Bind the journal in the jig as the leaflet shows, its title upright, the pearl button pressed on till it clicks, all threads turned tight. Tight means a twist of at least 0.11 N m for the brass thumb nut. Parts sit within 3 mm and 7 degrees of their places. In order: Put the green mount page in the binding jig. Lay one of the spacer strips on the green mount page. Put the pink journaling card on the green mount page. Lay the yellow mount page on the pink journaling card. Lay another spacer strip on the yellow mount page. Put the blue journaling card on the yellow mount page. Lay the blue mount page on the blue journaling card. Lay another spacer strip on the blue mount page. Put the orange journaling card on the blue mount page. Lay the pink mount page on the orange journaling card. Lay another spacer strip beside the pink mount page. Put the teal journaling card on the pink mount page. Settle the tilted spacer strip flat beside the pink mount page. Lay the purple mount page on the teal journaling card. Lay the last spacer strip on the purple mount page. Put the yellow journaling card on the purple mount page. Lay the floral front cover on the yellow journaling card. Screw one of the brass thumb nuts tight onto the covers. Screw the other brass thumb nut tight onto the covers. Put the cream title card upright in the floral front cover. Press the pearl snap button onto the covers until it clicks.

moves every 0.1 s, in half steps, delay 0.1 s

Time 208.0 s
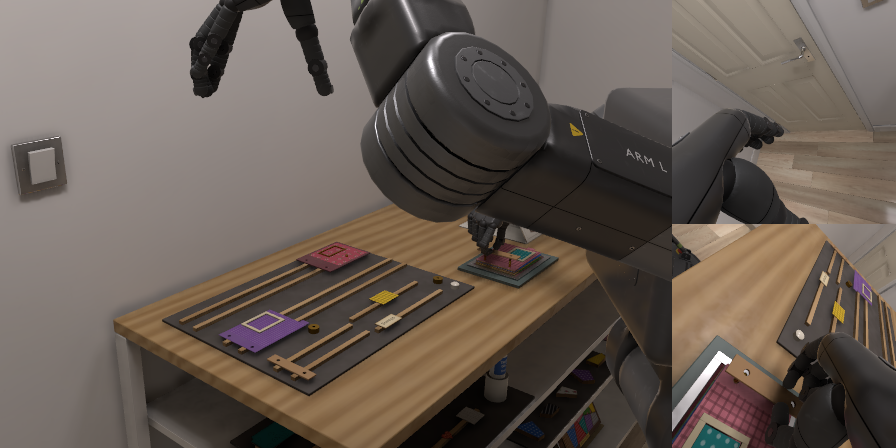C521 R583652603497600503437500422007t518531607i518562608m506544568r490541560l479540554e632595557 L482531424500600500600500492096t515512623i521394624m504394625r487393622l472396602e519528358

R498506499
R500508497
R500510497
R500512497
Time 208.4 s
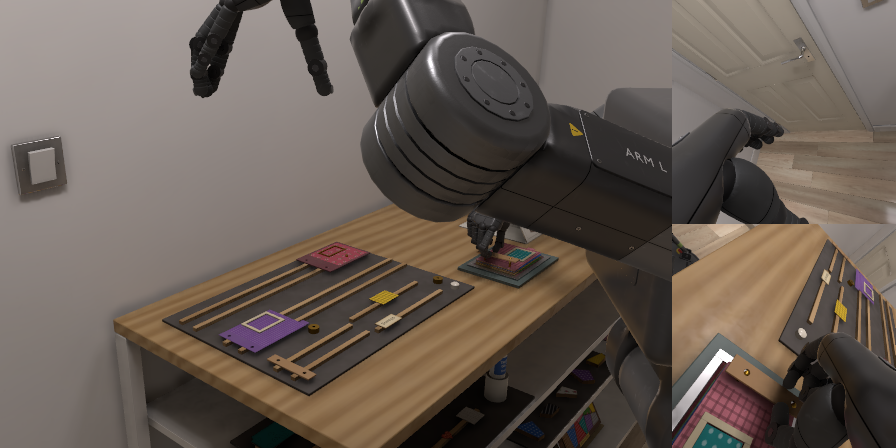C521 R583654603498600503437500422007t518531607i518562608m506544568r490541560l479540554e631596557 L482531424500600500600500492096t515512623i521394624m504394625r487393622l472396602e519528358

R500510497
R500506497t499503499r500500501
hold
hold
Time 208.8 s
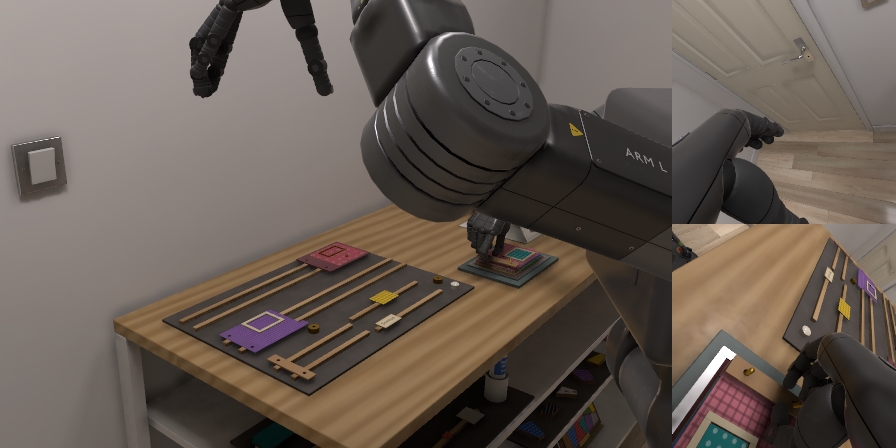C521 R583656603497600503437500422007t517532606i518562608m506544568r490541560l479540554e631596557 L482531424500600500600500492096t515512623i521394624m504394625r487393622l472396602e519528358

hold
R498500499
R498502499t500502499
Rt500501500i500499500
Rt500499500i500501500
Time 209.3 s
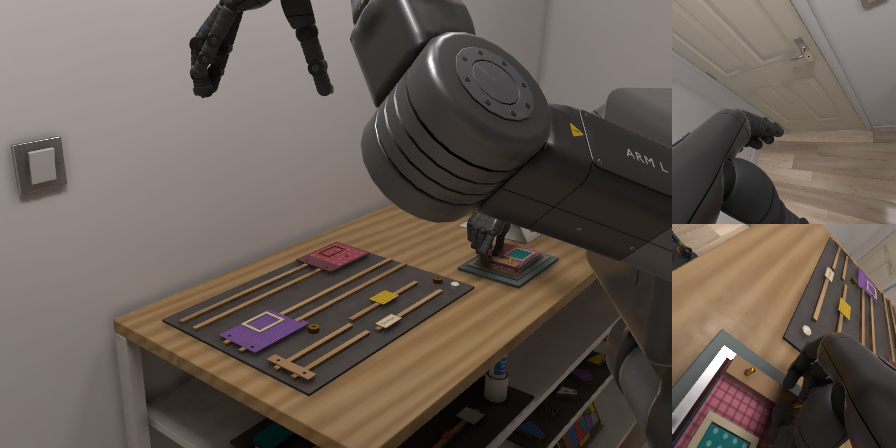C521 R583656603497600503437500422007t517531606i518562608m506544568r490541561l479540554e631596557 L482531424500600500600500492096t515512623i521394624m504394625r487393622l472396602e519528358

Rt500498500i500502500
Rt500497500i500503500
Rt500497500i500503500
Rt500496500i500504500m500500502r500500501l500500501
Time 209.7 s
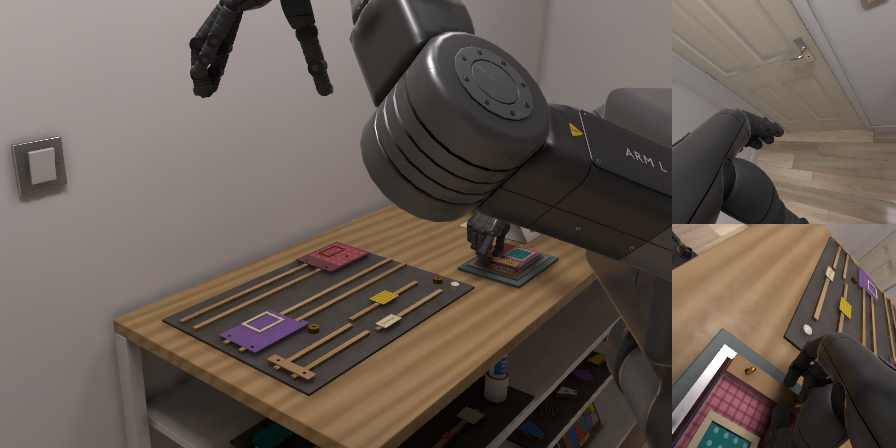C521 R583657603498600502437500422011t517529606i518565608m506544568r490541561l479540554e631597557 L482531424500600500600500492096t515512623i521394624m504394625r487393622l472396602e519528358

Ri499503500m500499504r500500502l500500502
R500494497m500499505r500500503
R498482499l500500502
R498470499m500500502r500500502
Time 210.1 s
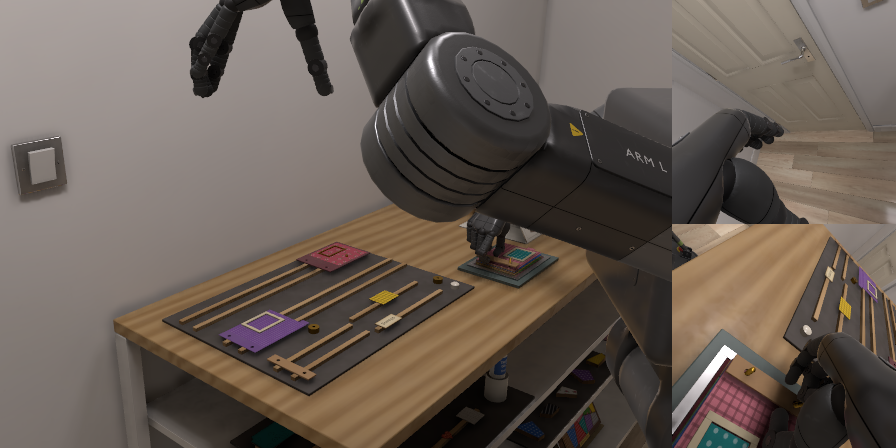C521 R583656603497600503437500422015t517526606i517568608m506543573r490541563l478540557e631596557 L482531424500600500600500492096t515512623i521394624m504394625r487393622l472396602e519528358

R498462499r500500502l500500502
R500464497
R500476497m500500501
Rr500499501l500499501
